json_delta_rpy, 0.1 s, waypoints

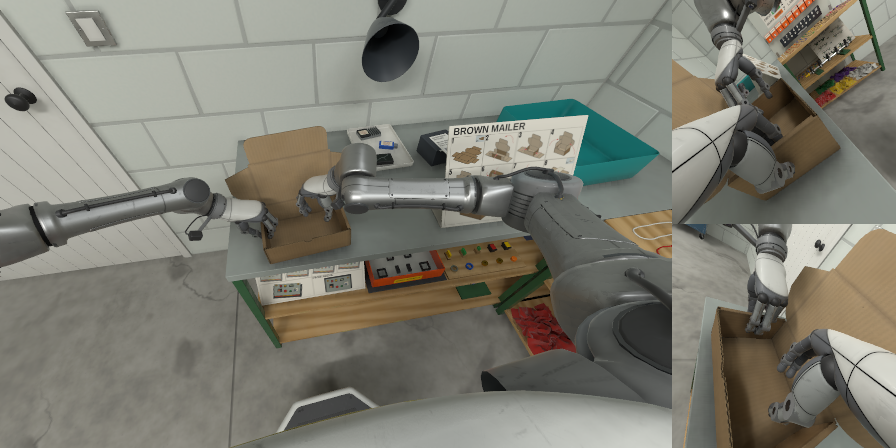R 622 -75 873, 1 0 -100, 66 75 0, 45, tips 13 20 134, 26 81 136, 7 82 135, -11 44 71. L 620 79 827, 5 -20 -98, 0 98 -20, 4, tips 17 -41 132, 25 -61 134, 7 -61 134, -11 -47 61. Base. Head -13 51. Camera 130 -17 1441, 61 -14 -78, -23 -97 0

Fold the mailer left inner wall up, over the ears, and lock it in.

{"right": {"position": {"x": -3.3, "y": -5.4, "z": 14.0}, "rotation": {"roll": -0.1, "pitch": 0.4, "yaw": 0.2}, "thumb": {"thumb_x": 0.2, "thumb_y": -0.2, "thumb_z": 0.2}, "index": {"index_x": 0.2, "index_y": 0.2, "index_z": 0.0}, "middle": {"middle_x": 0.0, "middle_y": -0.2, "middle_z": 0.0}, "ring": {"ring_x": 0.0, "ring_y": 0.1, "ring_z": 0.4}}, "left": {"position": {"x": -0.5, "y": -0.1, "z": -2.5}, "rotation": {"roll": -0.5, "pitch": 0.7, "yaw": 0.3}, "grip": 0.01, "thumb": {"thumb_x": 2.0, "thumb_y": -24.5, "thumb_z": -11.6}, "index": {"index_x": -1.7, "index_y": 10.5, "index_z": -4.2}, "middle": {"middle_x": -0.8, "middle_y": 9.5, "middle_z": -4.9}, "ring": {"ring_x": -0.5, "ring_y": 0.2, "ring_z": 0.0}}, "base": {"forward": -0.1, "left": 0.1, "turn_left": 0.0}, "head": {"pan": 0.6, "tilt": -0.1}}
